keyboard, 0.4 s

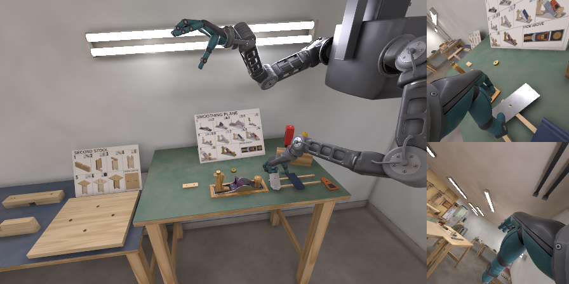R -73 29 659, -70 57 -43, -49 -82 -30, 96, tips 15 -12 123, 21 106 124, 4 106 125, -13 107 122. L 281 623 790, 6 100 4, 95 -4 -31, 34, tips 15 -13 109, 15 -80 110, 6 -44 74, -10 -40 66. Base. Camera 680, -3 47 88, 100 5 0

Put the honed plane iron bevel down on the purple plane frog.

L> d4 f20 w4 k1 q5 j1
